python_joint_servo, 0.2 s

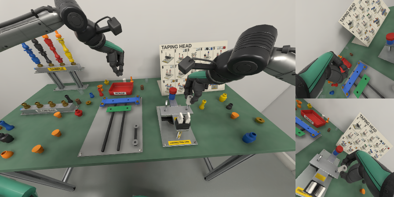R joints 90 46 -64 124 63 -90 57, 477 -75 152, 0 0 -100, 97 26 0, 14, tips 14 32 124, 24 62 126, 6 60 125, -10 43 56, -22 42 51. L joints 125 65 -93 112 84 -75 39, 525 223 214, -1 1 -100, -99 17 1, 0, tips 12 -38 123, 19 -47 124, 6 -44 68, -10 -41 60, -22 -40 55. Torso joints 202. Base. Head 12 31. Camera 166 19 403, 74 18 -65, 20 -98 -4
right.servo_j([1.577, 0.798, -1.124, 2.159, 1.091, -1.570, 0.992])
right.gripper.move(0.014)
right.move_thumb(0.014, 0.032, 0.124)
right.move_index(0.024, 0.062, 0.126)
right.move_middle(0.006, 0.060, 0.125)
right.move_ring(-0.010, 0.043, 0.056)
right.move_little(-0.022, 0.042, 0.051)
left.servo_j([2.185, 1.137, -1.630, 1.959, 1.469, -1.316, 0.688])
left.gripper.move(0.000)
left.move_thumb(0.012, -0.038, 0.123)
left.move_index(0.019, -0.047, 0.124)
left.move_middle(0.006, -0.044, 0.068)
left.move_ring(-0.010, -0.041, 0.060)
left.move_little(-0.022, -0.040, 0.055)
torso.move(0.202)
base.move(0.000, 0.000, 0.000)
head.move(0.208, 0.540)

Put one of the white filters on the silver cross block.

right.servo_j([1.565, 0.798, -1.132, 2.162, 1.077, -1.561, 0.997])
right.gripper.move(0.000)
right.move_thumb(0.015, 0.039, 0.122)
right.move_index(0.023, 0.056, 0.125)
right.move_middle(0.006, 0.057, 0.123)
right.move_little(-0.021, 0.041, 0.051)
left.move_thumb(0.014, -0.041, 0.122)
left.move_index(0.019, -0.050, 0.124)
left.move_middle(0.006, -0.044, 0.067)
left.move_little(-0.021, -0.040, 0.055)
